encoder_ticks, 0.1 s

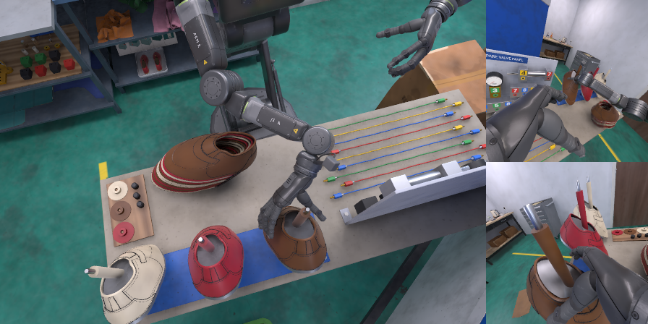R joints 63 2 -51 52 -14 -87 145, 721 -158 238, 79 -2 -61, -4 -100 -2, 96, tips 16 -23 117, 21 115 118, 4 117 119, -13 131 105, -30 123 85. L joints 32 81 -26 116 130 -45 18, 392 218 378, -19 -83 -53, -96 26 -7, 96, tips 16 12 123, 21 -102 125, 3 -106 126, -13 -107 122, -27 -102 104. Torso joints 339. Base. Camera 808 -312 993, -37 10 -92, 33 94 -2
2767,2072,1468,2641,1887,1052,3697,96,16,-23,117,21,115,118,4,117,119,-13,131,105,-30,123,85,2417,2966,1755,3369,3527,1541,2249,96,16,12,123,21,-102,125,3,-106,126,-13,-107,122,-27,-102,104,339,0,0,2048

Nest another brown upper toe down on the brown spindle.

2749,2150,1553,2808,2069,951,3488,96,17,-23,118,21,116,118,4,116,119,-13,128,107,-29,120,88,2419,2966,1755,3370,3526,1541,2251,96,15,12,123,21,-105,125,3,-106,126,-13,-106,122,-28,-104,102,338,0,0,2048
